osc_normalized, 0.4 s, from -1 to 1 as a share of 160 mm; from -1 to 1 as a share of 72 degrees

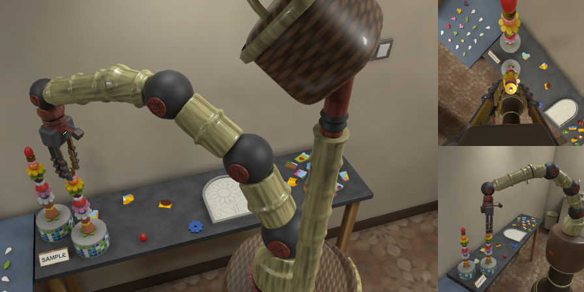R 734 -108 1118, -1 0 -100, -11 -99 0, 36. Base. Camera -21 705 2047, 24 -73 -64, -95 -30 -1

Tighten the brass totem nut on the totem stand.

[0.002, 0.002, 0.000, 0.001, 0.000, 0.660, 0.45, 0.000, 0.000, 0.000]
